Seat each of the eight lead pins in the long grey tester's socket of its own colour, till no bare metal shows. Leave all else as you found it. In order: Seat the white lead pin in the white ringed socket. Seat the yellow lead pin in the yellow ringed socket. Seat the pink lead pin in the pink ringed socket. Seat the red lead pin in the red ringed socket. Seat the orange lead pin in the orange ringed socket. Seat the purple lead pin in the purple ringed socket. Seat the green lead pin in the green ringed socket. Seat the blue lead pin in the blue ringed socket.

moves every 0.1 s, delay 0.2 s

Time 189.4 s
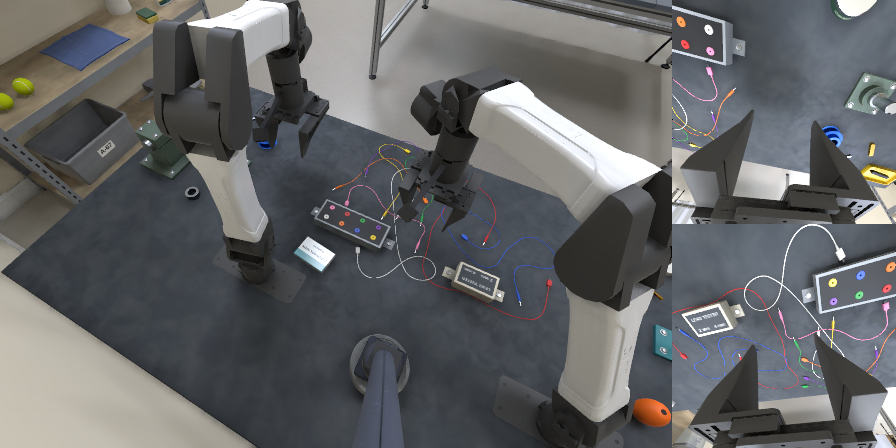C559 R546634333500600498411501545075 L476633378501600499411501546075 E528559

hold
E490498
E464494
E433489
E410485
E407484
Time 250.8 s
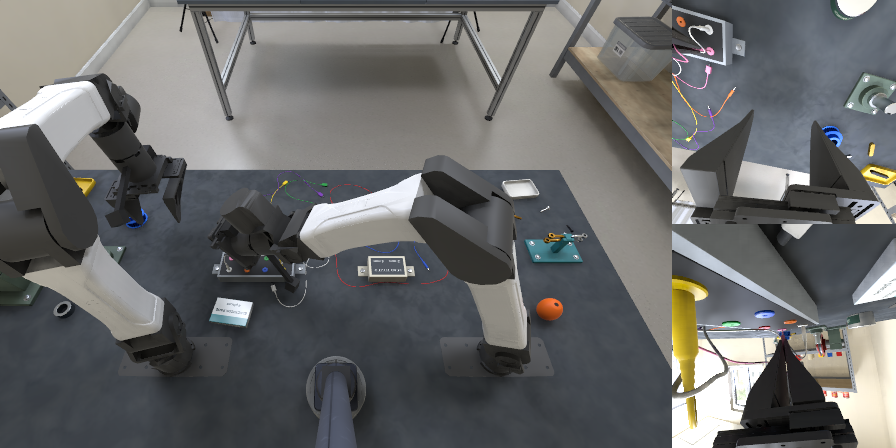C554 R442647336421554528472508404003 L409634347501600500400501500075 E500554

hold
R527553490492500481500
R511524496495500489500
R513528495495499487500
R519542492493499483500
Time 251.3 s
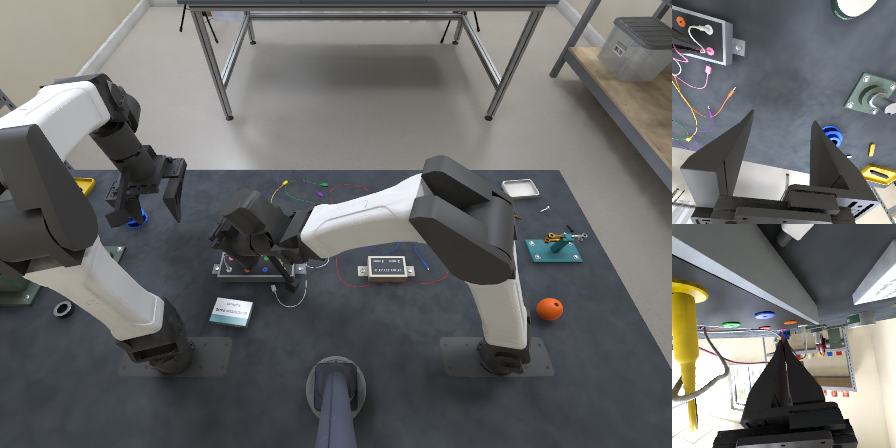C554 R442646336421554528471508404003 L409634347501600500400501500075 E500554

R530560487491499479500
R541577483490500474500
R551590479488500470500
R560601478487500466500
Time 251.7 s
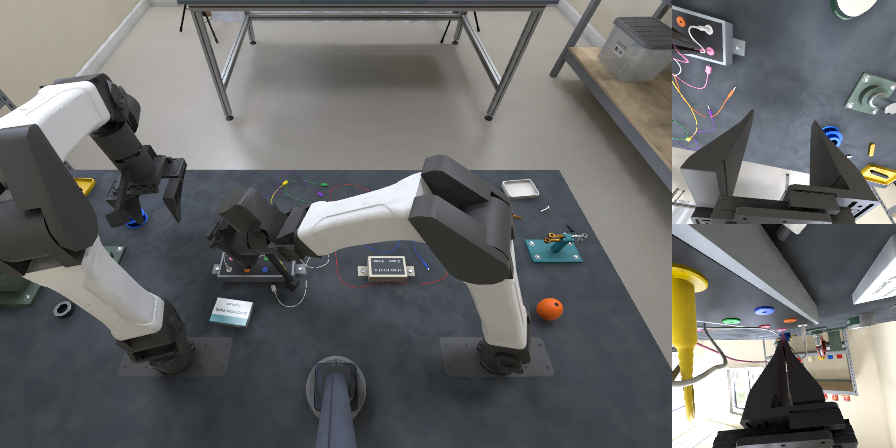C554 R442647336422556527472507404003 L409634347501600500400501500075 E500554

R561603477486500465500
R562602477
hold
R561602476
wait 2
R534558487493500482500
R513523495498500496500
R515525495
R521538490496499490500
R529555487493500483500
R539570485491500478500
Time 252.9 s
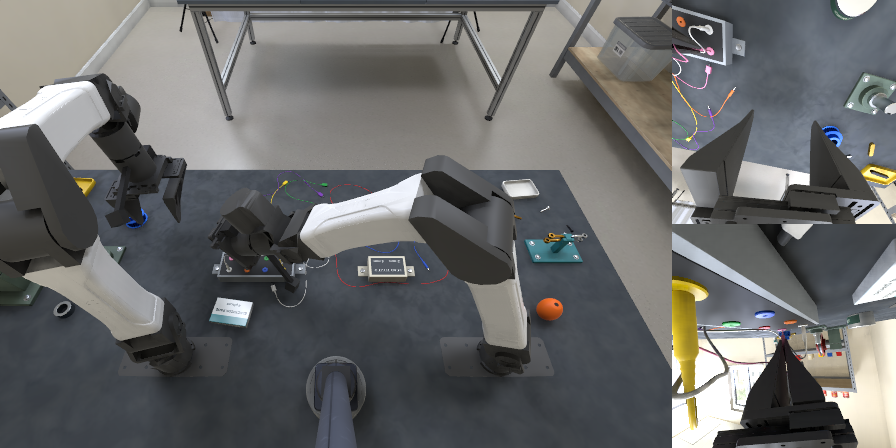C554 R442646336420553528472508404003 L409634347501600500400501500075 E500554

R549584482489500473500
R557595478488500469500
R558596477487500468500
R559596479487500467500
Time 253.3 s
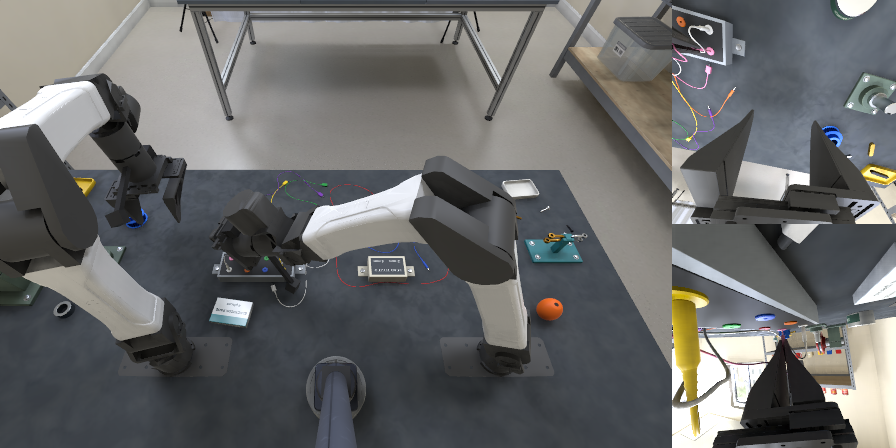C554 R442647336419552528472508404003 L409634347501600500400501500075 E500554

hold
hold
R528548488493500483510
R504507497498500497500
R499497499500500500500
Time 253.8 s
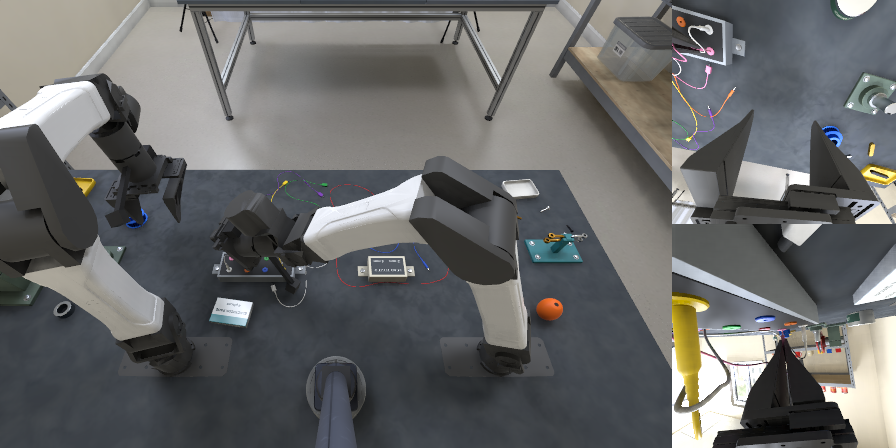C554 R443647335419552528472508404010 L409634347501600500400501500075 E500554

R497495499500500501500
hold
hold
hold
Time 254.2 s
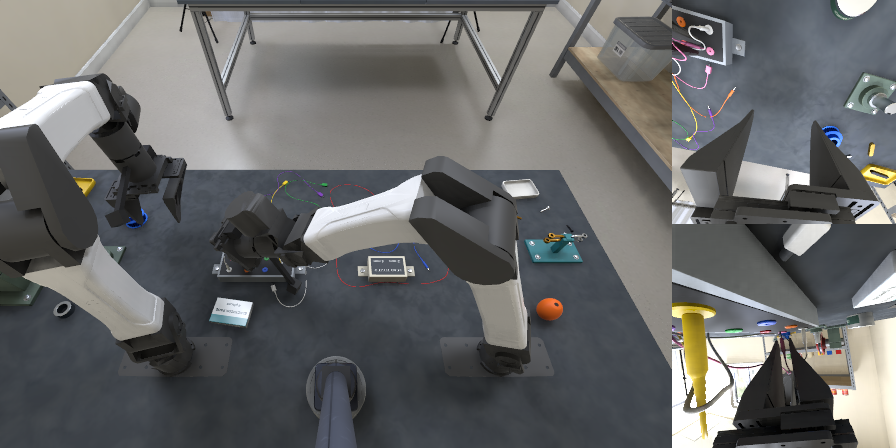C554 R443647336419552529471508405013 L409634347501600500400501500075 E500554

R498497499
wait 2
R496500499499500500500
R494503500498501499500
R493504501
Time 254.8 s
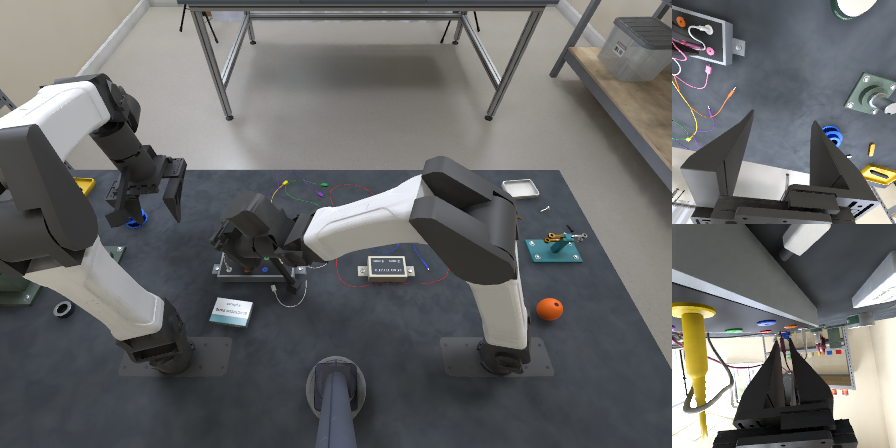C554 R443647336419552529471508405013 L409634347501600500400501500075 E500554

R494506501498501499500
hold
hold
hold
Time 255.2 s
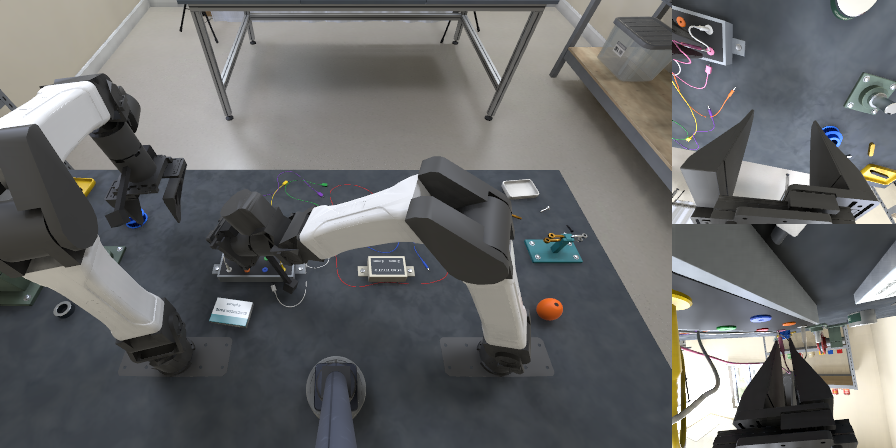C554 R441647336420552529470507405013 L409634347501600500400501500075 E500554

hold
hold
hold
hold
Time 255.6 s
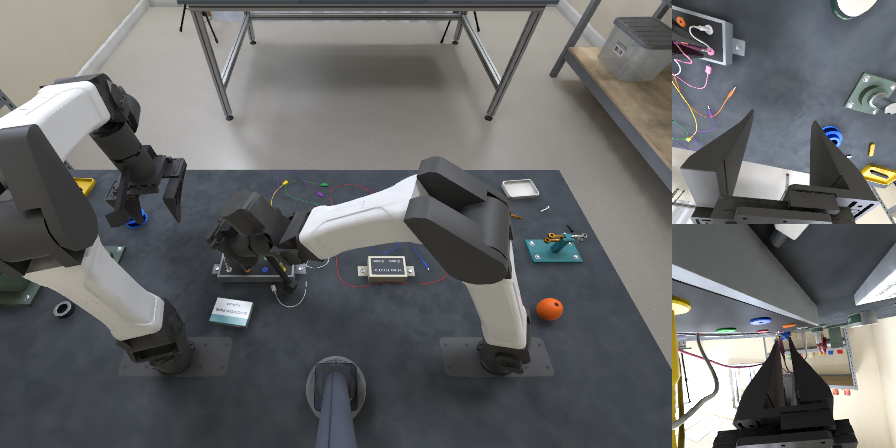C554 R441647336420552529471507405013 L409634347501600500400501500075 E500554

R499504499
R499499500499501498500
R500495502499502498500
R500494502499503498500
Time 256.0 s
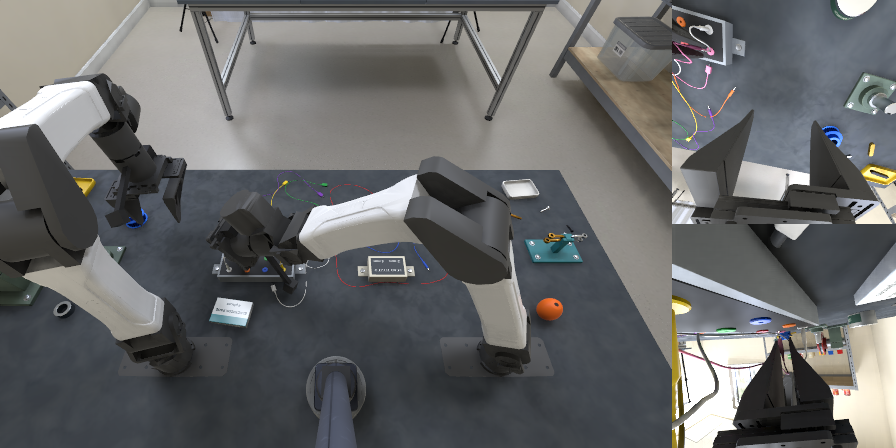C554 R441646336420552529470507405013 L409634347501600500400501500075 E500554

R500496501499502498500
R500497501
R499497500500500500486
R498498500
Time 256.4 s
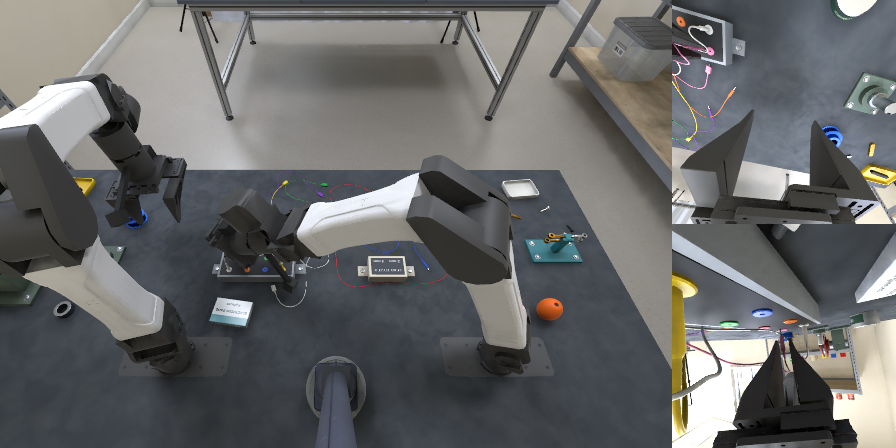C554 R442646337422555529469507405013 L409634347501600500400501500075 E500554

hold
hold
hold
hold
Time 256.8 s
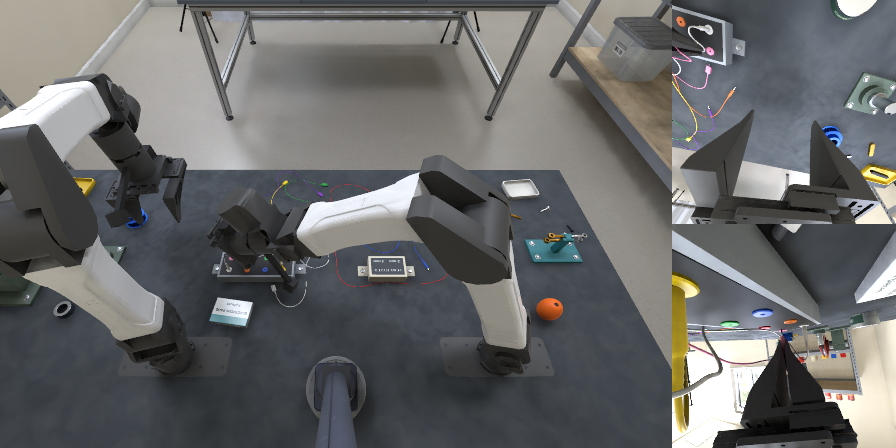C554 R442646336422555529469507405003 L409634347501600500400501500075 E500554

R498501501498500498500
R497504502497500496500
R494504501495499492500
R493504502493499490500
R493502502492499488500
R493501502492499489500
